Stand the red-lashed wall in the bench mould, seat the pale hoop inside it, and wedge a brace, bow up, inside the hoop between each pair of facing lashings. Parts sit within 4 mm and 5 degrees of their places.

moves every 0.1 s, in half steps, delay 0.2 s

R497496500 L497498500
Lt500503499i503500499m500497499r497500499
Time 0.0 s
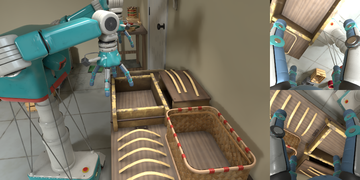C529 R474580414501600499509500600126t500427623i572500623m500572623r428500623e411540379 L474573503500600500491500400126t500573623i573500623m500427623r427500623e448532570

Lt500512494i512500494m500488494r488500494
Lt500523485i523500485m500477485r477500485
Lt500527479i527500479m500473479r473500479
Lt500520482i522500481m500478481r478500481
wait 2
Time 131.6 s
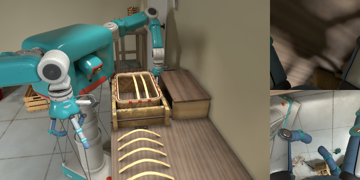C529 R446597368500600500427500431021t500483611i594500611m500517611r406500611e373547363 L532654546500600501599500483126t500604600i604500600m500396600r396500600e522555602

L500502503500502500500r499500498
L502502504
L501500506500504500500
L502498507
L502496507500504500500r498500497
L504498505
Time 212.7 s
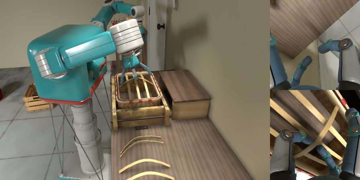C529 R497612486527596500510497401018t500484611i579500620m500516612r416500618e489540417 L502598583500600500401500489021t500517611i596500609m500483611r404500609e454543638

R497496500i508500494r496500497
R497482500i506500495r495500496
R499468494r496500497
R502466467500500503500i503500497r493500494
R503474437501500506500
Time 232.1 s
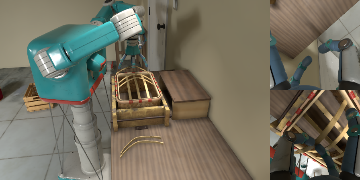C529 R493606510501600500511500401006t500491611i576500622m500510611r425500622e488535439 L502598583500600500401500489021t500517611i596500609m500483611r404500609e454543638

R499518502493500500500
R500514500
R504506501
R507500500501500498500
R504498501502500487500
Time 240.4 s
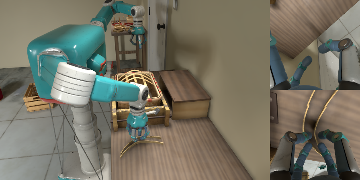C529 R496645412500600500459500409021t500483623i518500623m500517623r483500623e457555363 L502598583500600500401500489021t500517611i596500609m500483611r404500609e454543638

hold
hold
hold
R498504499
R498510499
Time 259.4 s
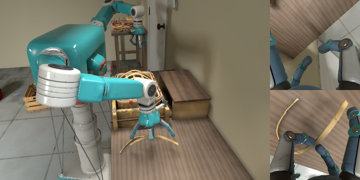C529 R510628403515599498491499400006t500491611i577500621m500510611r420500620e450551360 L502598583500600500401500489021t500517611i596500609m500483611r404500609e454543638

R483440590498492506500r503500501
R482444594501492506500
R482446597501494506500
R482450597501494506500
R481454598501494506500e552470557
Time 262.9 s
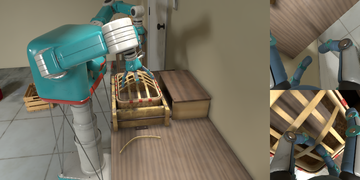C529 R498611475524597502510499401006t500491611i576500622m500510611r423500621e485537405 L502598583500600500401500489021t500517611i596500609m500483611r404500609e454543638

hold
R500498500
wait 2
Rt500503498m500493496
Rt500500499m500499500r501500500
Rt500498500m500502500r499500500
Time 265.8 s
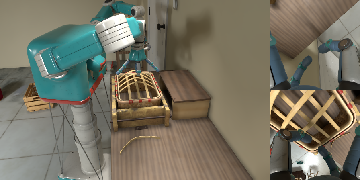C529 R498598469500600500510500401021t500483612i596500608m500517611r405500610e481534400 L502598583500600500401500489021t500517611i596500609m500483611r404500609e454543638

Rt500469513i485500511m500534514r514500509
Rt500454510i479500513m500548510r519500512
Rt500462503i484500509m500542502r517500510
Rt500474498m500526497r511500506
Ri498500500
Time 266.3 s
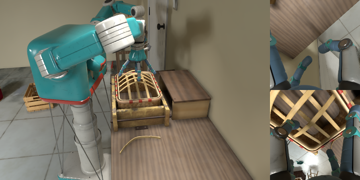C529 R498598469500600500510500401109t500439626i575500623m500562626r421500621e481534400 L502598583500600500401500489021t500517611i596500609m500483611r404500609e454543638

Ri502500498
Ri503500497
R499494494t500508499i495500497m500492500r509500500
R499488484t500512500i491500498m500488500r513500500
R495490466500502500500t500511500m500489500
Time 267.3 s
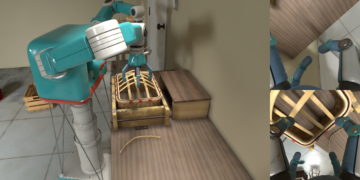C529 R497601453500600500503500400094t500445623i554500623m500552623r448500623e474536385 L502598583500600500401500489021t500517611i596500609m500483611r404500609e454543638

R491548416500520500500t500508500i489500500m500488500r512500500
R491552416497518500500t500508500i488500500m500488500r512500500
R491554418497518500500t500508500i488500500m500488500r512500500
R492556421500520500500t500508500i488500500m500488500r512500500
R491562428500522500500t500512500i488500500m500488500r512500500
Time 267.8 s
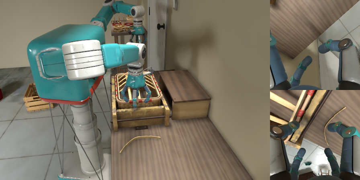C529 R496615430500600499485499401066t500456623i537500623m500535623r465500623e461544369 L502598583500600500401500489021t500517611i596500609m500483611r404500609e454543638

R492570434500524500500t500512500i487500500m500488500r512500500
R496572452500520500500t500512500i494500500m500494500r505500500
R497568478498510499500t500512500i494500500m500495500r505500500e504526495
R498556496t500505500i497500499m500497499r503500499
R499540502t500503498i490500497m500491497r509500497
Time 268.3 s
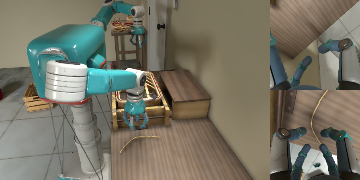C529 R494635415500600500468500405036t500473623i523500624m500522623r478500623e454552362 L502598583500600500401500489021t500517611i596500609m500483611r404500609e454543638

R499522502t500504500i498500500m500499500r501500500
R498506499t500503499i497500499m500497499r503500499
Rt500507498i493500497m500493497r507500497
Rt500502501i502500501m500502501r498500501
R499498502t500501500i498500500m500499500r501500500
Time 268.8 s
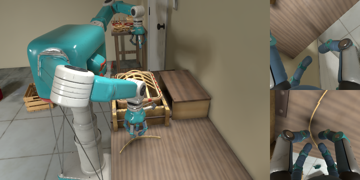C529 R494641415500600499468499405023t500479622i516500622m500516622r484500621e456555363 L502598583500600500401500489021t500517611i596500609m500483611r404500609e454543638

R498504506t500499501i505500502m500505502r495500502
R499516514
R498528519t500500501
R498534516
R498532509
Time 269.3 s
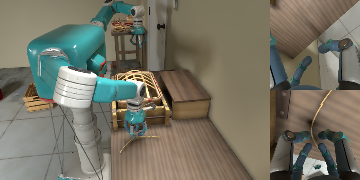C529 R494645417500600499468499405025t500480623i519500623m500518623r481500623e459558364 L502598583500600500401500489021t500517611i596500609m500483611r404500609e454543638

R499528502
R498520499t500505500i496500500m500496500r504500500
R498510499
Rt500506500i495500500m500496500r504500500
Rt500505500i495500500m500495500r504500500
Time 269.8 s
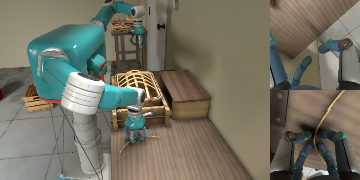C529 R494651419500600500468500405020t500484623i517500623m500517623r483500623e461562365 L502598583500600500401500489021t500517611i596500609m500483611r404500609e454543638

R498500499t500505500i495500500r504500500
Rt500505500i495500500m500495500r504500500
Rt500505500i495500500m500495500r505500500
Rt500505500i495500500m500495500r505500500
Rt500500499i500500499m500494500r505500500
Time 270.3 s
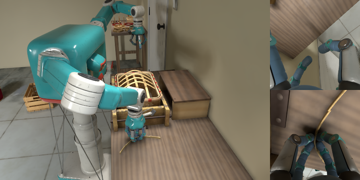C529 R494651419500600500468500405007t500490624i511500623m500511623r489500623e461562365 L502598584500600500401500489021t500517611i596500609m500483611r404500609e454543638

Rt500503499i497500499m500497499r502500499
Rt500506497i492500496m500493496r506500496
R497492500t500509496i489500495m500492495r508500495
R498478499t500507496i491500495
R500454497500504500500
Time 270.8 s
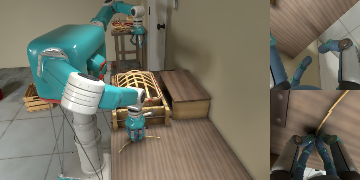C529 R494651419500600499468499405003t500491624i509500623m500508623r491500623e461562365 L502598583500600500401500489021t500517611i596500609m500483611r404500609e454543638

R503434492500512500500e480458493
R512424484500520500500
R523426470500528500500
R528436459500534500500
R532446454500536500500
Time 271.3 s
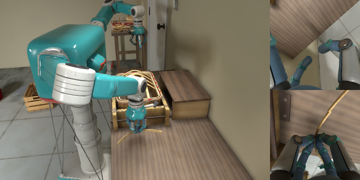C529 R497635415500600500455500411003t500491623i509500623m500508623r491500623e455553363 L502598583500600500401500489021t500517611i596500609m500483611r404500609e454543638

R531468456500536500500
R530492460500536500500
R520508470507528500500i493499497m500493496r508499496
R508512486520516500500
R499508494530506500500
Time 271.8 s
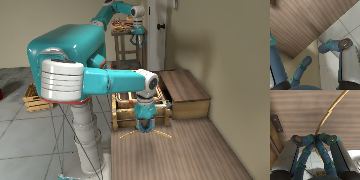C529 R505629404500600502429501430003t500491623i509500623m500508623r491500623e451551361 L502598583500600500401500489021t500517611i596500609m500483611r404500609e454543638

R498504496534502498500i492499496r508499496
R500502497537500498500i492499496r508499496
R500502497537500498500i492499496r508499496
R500500497537500498500i492499496r508499496
R500502497537500498500i492499496r508499496
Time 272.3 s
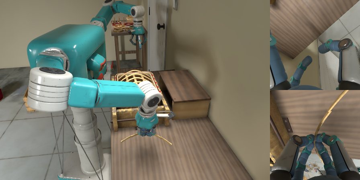C529 R505631403500594534427523436003t500491623i509500623m500508623r491500623e443555357 L502598583500600500401500489021t500517611i596500609m500483611r404500609e454543638

R500502497537500498500i492498496r508498496
R500502497535500496500i492498496r508498496e489516494
R498502499534500498500i492498496r508498496
R498502499536500499500i492498496r508498496
R498504499537500498500i492498496r508498496
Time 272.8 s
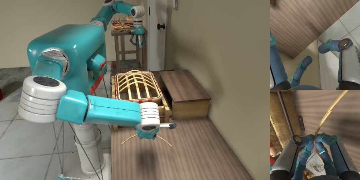C529 R505631403502578563427544447003t500491623i509500623m500508623r491500623e439560355 L502598583500600500401500489021t500517611i596500609m500483611r404500609e454543638

R500504497537500498500i492498496r508498496
R498502499536500499500i492498496r508498496
R498502499536500499500i492498496r508498496
R500502497537502498500i492498496r508498496
R498504499535502496500i492498496r508498496
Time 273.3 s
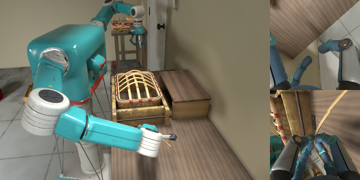C529 R505632403502552586428560466003t500491623i509500623m500508623r491500623e440570354 L502598583500600500401500489021t500517611i596500609m500483611r404500609e454543638

R498504499534500498500i492498496r508498496
R500504500534500498500i492498496r508498496
R500506500531500498500i492498496r508498496
R497508500524500498500i492498496r508498496
R497514500516500499500i492498496m500494497r508498496
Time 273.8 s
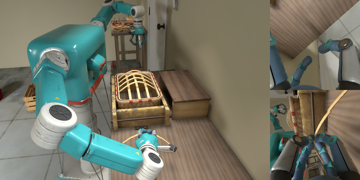C529 R505633403503522598429569487003t500491623i509500623m500508623r491500623e442583356 L502598583500600500401500489021t500517611i596500609m500483611r404500609e454543638

R499524502507500500500i492498496r508498496
R500528500i492498496r508498496
R499528502i492498496r508498496
R499520502i492498496r508498496e510510507
Ri492498496r508498496
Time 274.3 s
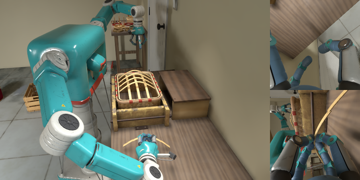C529 R505640404503514599429570492003t500491623i509500623m500508623r491500623e444590358 L502598583500600500401500489021t500517611i596500609m500483611r404500609e454543638

Ri492498496r508498496
R497498500i492498496r508498496
Ri492498496r508498496
Ri493498496r508498496
R498500499i493498496r508498496
R498504499i493497496r508498496
R500504500i493497496r508497495
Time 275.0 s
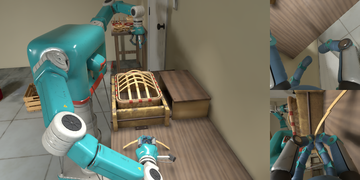C529 R505641404503514599429570492003t500491623i509500623m500508623r491500623e445590359 L502598583500600500401500489021t500517611i596500609m500483611r404500609e454543638

R499502502i493497497r508497496
R497502500i493497497r508497496
R498504499i493497497r508497496
R500496500i493497497r508497496
Ri494497497r508497496
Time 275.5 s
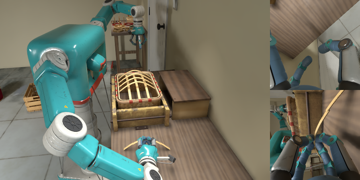C529 R505642403503514599429570492004t500491623i508500623m500508623r491500623e445591359 L502598583500600500401500489021t500517611i596500609m500483611r404500609e454543638

Ri494497497r508497496
Ri494497497r508497496
Ri494497497r508497496
Ri494497497r508497496
Ri494497497r508497496
R497500500i494497497r508497496
R497502500i494497497r508497496
R498504499i494497497r508497496
R500498500i494497497r508497496
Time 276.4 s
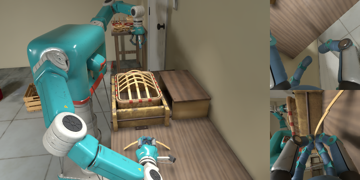C529 R505642404503514599429570492004t500491623i508500623m500508623r491500623e445591359 L502598583500600500401500489021t500517611i596500609m500483611r404500609e454543638

R498496499500500500500i494497497r508497496
R498498499i494497497r508497496
Ri494497497r508497496
Ri494497497r508497496
Ri494497497m499494497r508497496
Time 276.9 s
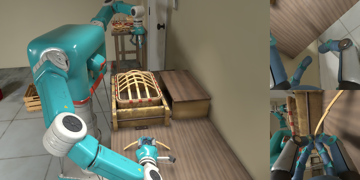C529 R505642403503514599429570492004t500491623i508500623m500508623r491500623e445591359 L502598583500600500401500489021t500517611i596500609m500483611r404500609e454543638

Ri494497497m499495497r507497496
R498498499i496498498m499496498r506498497
R500498497t500505497i497498498r505498497
R499498494t500505498i497498498m499497498r504498498
R499498494i497498498m499497498r504498498
R498498496t500504498i497498498r504498498
R498498496t500503498i498499499m499498499r503499499
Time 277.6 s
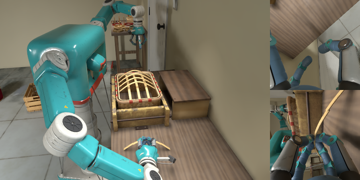C529 R505642403503514599429570492004t500491624i509500623m500509623r491500623e445591359 L502598583500600500401500489021t500517611i596500609m500483611r404500609e454543638

Rt500501500i499500500m500499500r501500500
Rt500499500i501500500m500501500r499500500
Rt500498500i502500500m500502500r498500500
Rt500497500i503500500m500503500r497500500
Rt500496500i504500500m500504500r496500500
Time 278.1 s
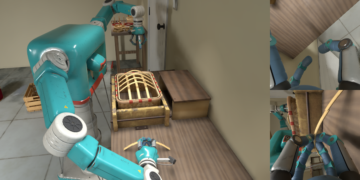C529 R505642402503514599429570492008t500489624i510500623m500510623r489500623e445591359 L502598583500600500401500489021t500517611i596500609m500483611r404500609e454543638

Rt500489499i510500500m500510500r489500500
Rt500491499r492500500
Rt500495499
Rt500499500m500503500
Rr499500500
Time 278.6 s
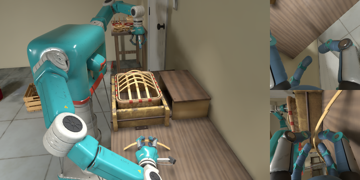C529 R505642402503514599429570492027t500479623i520500623m500520623r480500623e445591359 L502598583500600500401500489021t500517611i596500609m500483611r404500609e454543638

hold
hold
hold
R499496494
R498496489
R498496486
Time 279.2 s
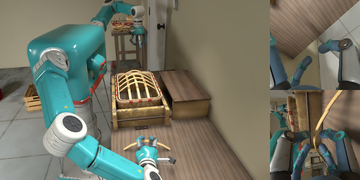C529 R505642402503514599429570492028t500479623i521500623m500521623r480500623e445591359 L502598583500600500401500489021t500517611i596500609m500483611r404500609e454543638

R498498486
R498496483
R499492482
R500488480
R497480480
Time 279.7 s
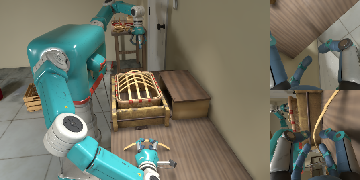C529 R505641397503514599429570492028t500479623i521500623m500521623r480500623e446592359 L502598583500600500401500489021t500517611i596500609m500483611r404500609e454543638

R497466480497500500500
R499456482492500501500
R498464489480500500500
R498476496470500500500
R498482499466500502500
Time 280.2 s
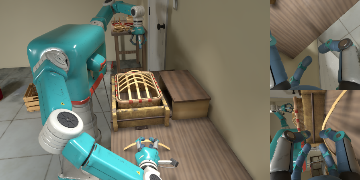C529 R505634392503522598429569487028t500479623i521500623m500521623r480500623e443584356 L502598583500600500401500489021t500517611i596500609m500483611r404500609e454543638

R500482500463500502500
R500480500463498502500
R497480500463498502500
R497482500463500502500
R499482502464500501500
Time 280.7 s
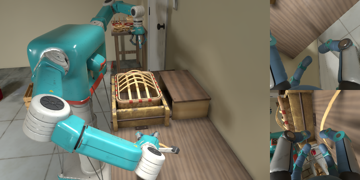C529 R504630392502553585428559464028t500479623i521500623m500521623r480500623e438570354 L502598583500600500401500489021t500517611i596500609m500483611r404500609e454543638

R499482502464500501500e492454501
R499482502463500502500
R499482502463500502500
R499482502464498501500
R499482502464498501500
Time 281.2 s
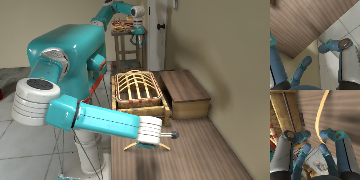C529 R504627392502579561427543447028t500479623i521500623m500521623r480500623e436559354 L502598583500600500401500489021t500517611i596500609m500483611r404500609e454543638

R499484502463500502500
R499484502463500502500
R499482502463500502500
R499484502463500502500
R499484502464500501500
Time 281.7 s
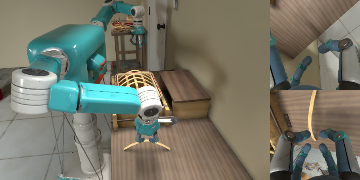C529 R504623391500595531427521435028t500479623i521500623m500521623r480500623e437553355 L502598583500600500401500489021t500517611i596500609m500483611r404500609e454543638

R499484502467500500500
R499486502472500501500
R497492500479500502500
R498494499487500500500
R500494500494498501500
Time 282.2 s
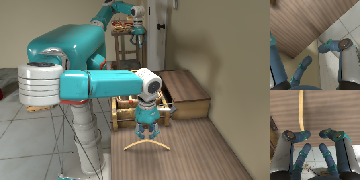C529 R504620391500600503427502432028t500479623i521500623m500521623r480500623e441550357 L502598583500600500401500489021t500517611i596500609m500483611r404500609e454543638

R499496502
R499498502500500500500
hold
Rr499500500
Rt500493503i511500503m500507503r489500503
Rt500477505i534500504m500524505r466500504
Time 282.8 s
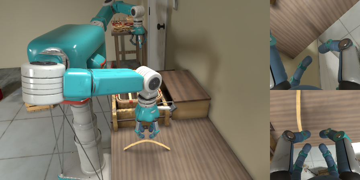C529 R504619391500600500427500432028t500479623i521500623m500521623r479500623e442550357 L502598583500600500401500489021t500517611i596500609m500483611r404500609e454543638

Rt500460503i556500496m500541503r444500497
Rt500460498i558500487m500544497r442500487
Rt500470495i539500486r461500486
Rr480500489
Ri511500492r489500492
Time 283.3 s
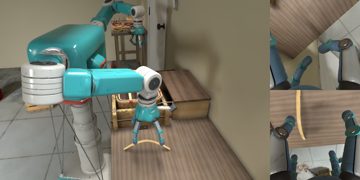C529 R504619391500600500427500432119t500434625i583500618m500566626r418500618e442550357 L502598583500600500401500489021t500517611i596500609m500483611r404500609e454543638

Ri508500494m500503499r491500494
R498494499t500504499i508500494m500497499r493500495
R498482499t500512500m500489500
R499468502500498500500t500512500i502500498m500489500
R499460504498488499500t500510500m500489500
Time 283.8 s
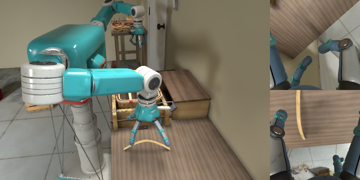C529 R504618390500600500427500432121t500433624i596500608m500567624r404500609e442549357 L502598583500600500401500489021t500517611i596500609m500483611r404500609e454543638

R498464509500476497500t500507499m500489499
R499482514500468497500m500489500
R500504520500466497500t500505500m500489500e506496502
R500522523501464496500t500506500m500488498
R499532524499462494500t500508500m500488496
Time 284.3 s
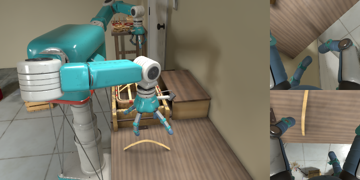C529 R505613393502600500444501417091t500445623i596500608m500550623r404500609e442547358 L502598583500600500401500489021t500517611i596500609m500483611r404500609e454543638

R499542524498464496500t500508500m500488492
R499550524498464496500t500508500m500487490
R500558523498464496500t500507498m500488492
R499562522498464496500t500508494m500489495
R500562517498468496500t500510491m500490498
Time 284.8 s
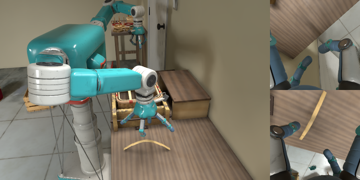C529 R505626400506600500476501403060t500457623i596500608m500531613r404500609e446552358 L502598583500600500401500489021t500517611i596500609m500483611r404500609e454543638

R499558512498472496500t500512490m500494499
R499546504500484497500t500511494m500495500e512516504
R499534502500494500500t500508497m500495500
R499516502500498500500t500506499
Rt500505499m500497500
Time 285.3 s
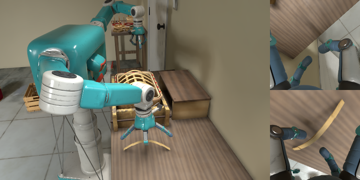C529 R505640403508600500496500400034t500473612i596500608m500520611r404500609e451558359 L502598583500600500401500489021t500517611i596500609m500483611r404500609e454544638

Rt500504500
Rt500502499i500500501m500499499
Rt500502499i498500502m500498499r501500501
Rt500502500i500500501m500499500r500500499
Rt500502500i499500501m500497499r501500500
R498500499500500497500t500500501i501500499m500501501r499500499
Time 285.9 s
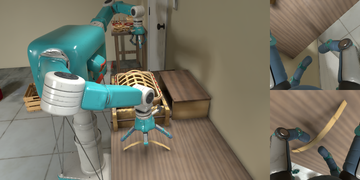C529 R505641403508600500497500400024t500479610i596500609m500517610r404500609e451558359 L502598583500600500401500489021t500517611i596500609m500483611r404500609e454544638

R498504499500500490500t500501500m500499500r498500498
R498508499499500484500t500503499i499500500m500495498r499500499
R498506499498500489500t500505500i502500498m500496500r497500497
R500504500499500494500m500496501r497500497
Rt500504501m500497502
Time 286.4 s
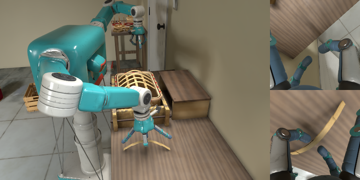C529 R505642402516599499497500400018t500482610i593500611m500514610r407500612e448559358 L502598583500600500401500489021t500517611i596500609m500483611r404500609e454544638

Rt500504500m500496500
Rt500504500m500495500
Rt500505500m500495500
Rt500501499i502500498m500497498r497500497
Rt500503496i499500500m500493493r499500499
